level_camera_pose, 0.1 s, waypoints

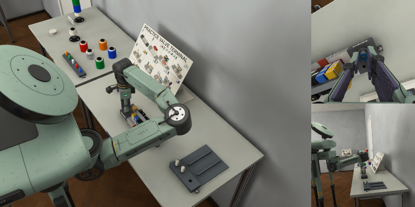R -135 1048 1009, 0 100 0, -17 0 98, 15. Base. Camera 1115, 1 71 70, 100 -1 0
R466762502500600500483500598015 B500500500

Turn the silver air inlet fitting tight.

R466762502500600500556500583000
